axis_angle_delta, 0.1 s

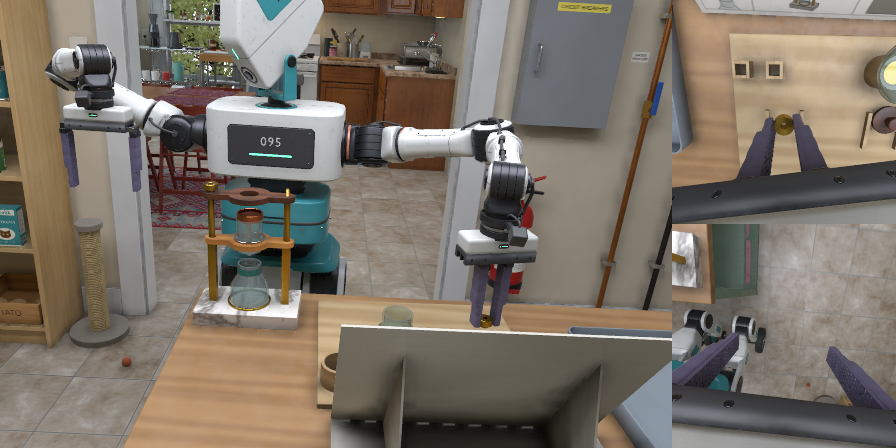R 279 -340 232, 0 0 -100, 0 -100 0, 128. L 518 458 104, 0 1 -100, 25 -97 -1, 26. Base. Camera 1418 216 608, -93 -4 -36, -6 100 5

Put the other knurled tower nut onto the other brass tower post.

right position: 0.0 0.0 0.0
left position: -0.9 -4.2 3.0; rotation: -0.11 0.01 0.99 6.0; gripper: 1.6
base: 0.0 0.0 0.0
